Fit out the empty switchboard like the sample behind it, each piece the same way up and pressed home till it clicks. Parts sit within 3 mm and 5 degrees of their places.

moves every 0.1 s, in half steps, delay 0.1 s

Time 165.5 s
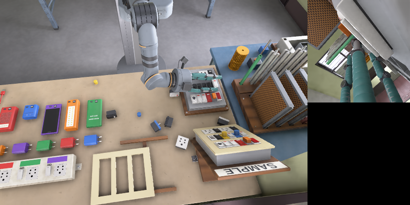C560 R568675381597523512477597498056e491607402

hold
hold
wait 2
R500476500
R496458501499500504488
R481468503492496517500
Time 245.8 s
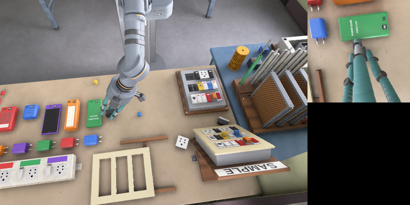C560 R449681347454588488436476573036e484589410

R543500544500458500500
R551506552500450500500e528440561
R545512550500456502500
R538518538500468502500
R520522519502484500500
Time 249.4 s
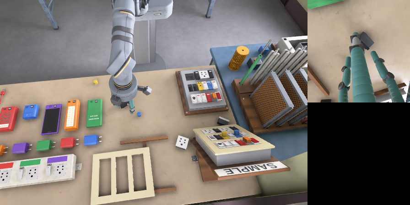C560 R468685356493599510441488580066e477595405

R500514500500500500477
R498506500
R498504500
hold
hold
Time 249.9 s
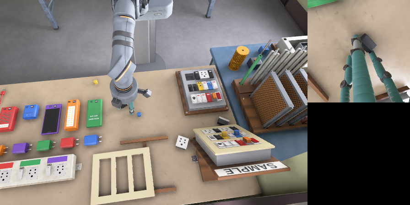C560 R468688356493599510441488580053e477597405

hold
hold
hold
hold
hold
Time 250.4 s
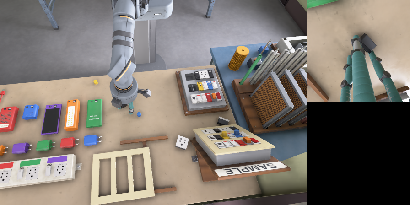C560 R468688356493599510441488580052e477596405

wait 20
R500490500
R506478501500500498500
R527472509501490486500
R553474517503480470500
R584474525501470453500
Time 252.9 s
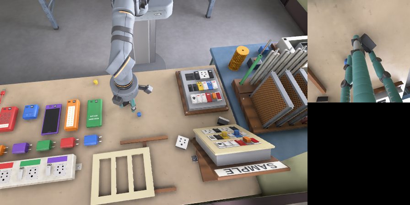C560 R474683358502599511434494575052e476593407

R608474531498462440500
R617472535494458433500
R619470536490460432500
R617470535484462430500
R617472535480466431500
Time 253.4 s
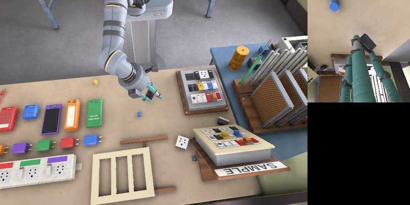C560 R504675367553584513422542545052e470588410

R619472536474470430500
R619472536470472429500
R619476536466476428500
R612482532464482431500
R593492525467490442500
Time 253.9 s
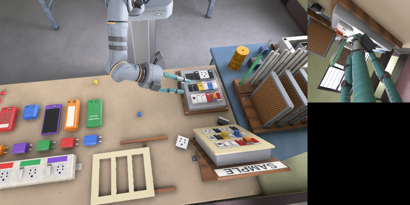C560 R536669376591540513459591508052e472595405

R567500519475496459500
R538502512487498476500
hold
hold
R500500502
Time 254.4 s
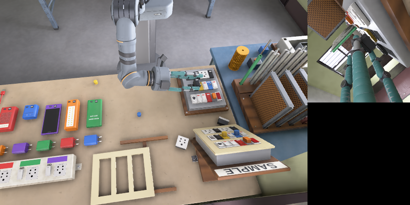C560 R545668378597523511478597496052e475602402

hold
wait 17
R500502500
R502504500
R502508500500498500500
R502510500
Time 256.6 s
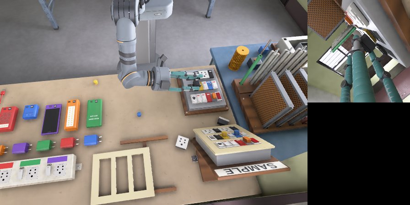C560 R546669378597523512477597497052e475603402

R500510500
R498510500
R498512500
R500512500
R502510500
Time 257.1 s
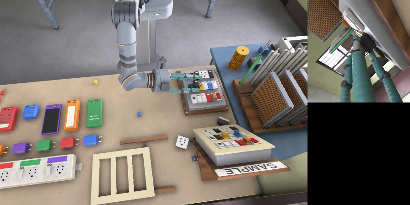C560 R546673378597523512478597497052e475606401

R502508500
R502510499
R500510498
R500508498
hold
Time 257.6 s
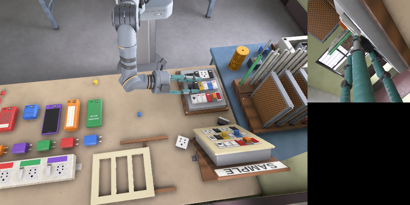C560 R546675378597523512477597497052e475608400

R502500499
hold
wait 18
R502500499499500498510
R502500499499500498507
R502502500500500500500
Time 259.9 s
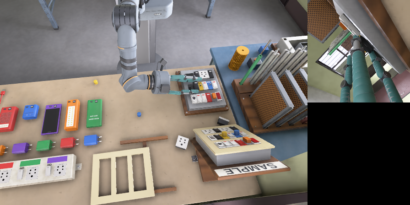C560 R546675378597522512478598496058e475608400

R500502500
hold
hold
hold
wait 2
R500478502
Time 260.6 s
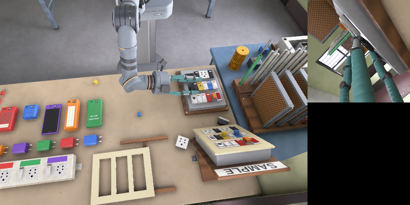C560 R546675378597522512478597496059e475608400

R499460498500502500509
R492466475500508506500
R484484449503514513500
R475494420504520517500
R469496402505528522500
